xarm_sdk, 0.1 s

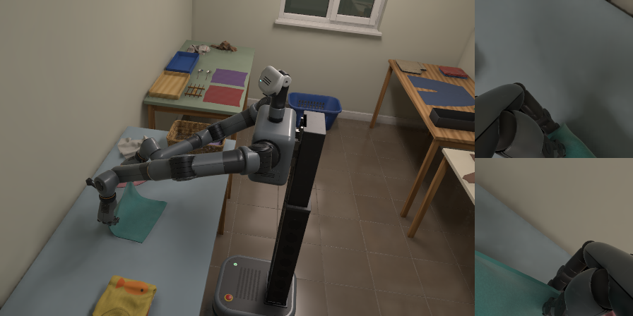R 685 49 922, -1 -2 -100, 100 -1 -1, 0, tips 16 39 124, 24 52 125, 6 51 127, -13 48 121. L 678 292 901, -4 -58 -81, -4 -81 58, 0, tips 17 -39 124, 24 -51 125, 6 -49 125, -13 -48 121. Base. Camera 62 1423 2098, 7 -82 -57, -98 -15 9
right.set_servo_cartesian([685.5, 48.7, 922.1, -179.5, 1.1, 89.4])
right.set_gripper_position(0)
right.move_thumb(15.7, 38.9, 124.3)
right.move_index(23.9, 51.6, 125.2)
right.move_middle(5.6, 51.5, 126.6)
right.move_ring(-12.6, 47.9, 121.1)
left.set_servo_cartesian([678.2, 292.0, 900.5, 144.5, 0.6, -3.0])
left.set_gripper_position(0)
left.move_thumb(16.5, -38.9, 123.8)
left.move_index(23.8, -51.2, 125.2)
left.move_middle(5.6, -49.1, 124.7)
left.move_ring(-12.6, -47.5, 121.3)
base.move(0.0, 0.0, 0.0)

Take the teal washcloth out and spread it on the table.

right.set_servo_cartesian([696.7, 48.7, 906.8, -179.8, 0.9, 89.4])
right.move_thumb(21.0, 71.6, 108.9)
right.move_index(22.7, 33.2, 116.8)
right.move_middle(5.6, 38.0, 119.4)
right.move_ring(-13.1, 48.1, 121.1)
left.set_servo_cartesian([689.4, 292.6, 883.7, 144.5, 0.6, -2.4])
left.move_thumb(21.0, -69.4, 109.5)
left.move_index(21.8, -30.9, 116.0)
left.move_middle(5.6, -40.1, 119.6)
left.move_ring(-12.2, -48.4, 121.3)
